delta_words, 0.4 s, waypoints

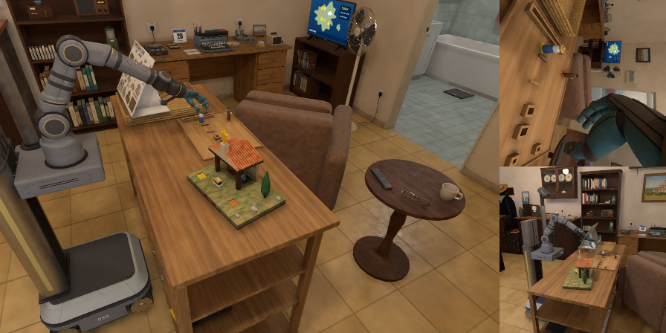R -185 575 1241, 65 73 -21, 35 -4 93, 32, tips 13 17 105, 18 62 105, 3 62 105. Base. Camera 752, 2 58 82, 100 -4 0

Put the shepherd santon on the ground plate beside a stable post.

R right 0 tipaway 0 open 1t500500500i500500500m500500500 B524552500
